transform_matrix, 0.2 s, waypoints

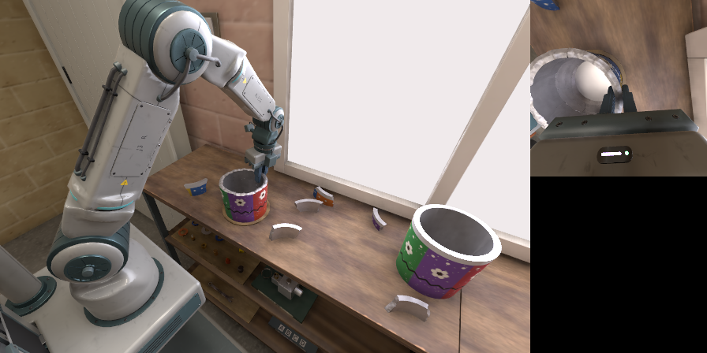R 525 -25 98, -3 15 -99, 98 -20 -6, 13. Camera 35 -432 579, 63 50 -60, 61 -80 -2
matrix: 0.201 0.979 -0.027 0.525 0.969 -0.195 0.149 -0.025 0.141 -0.056 -0.988 0.098; gripper: 0.013

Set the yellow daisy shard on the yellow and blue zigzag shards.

matrix: 0.200 0.979 -0.027 0.525 0.969 -0.194 0.151 -0.025 0.143 -0.057 -0.988 0.097; gripper: 0.038
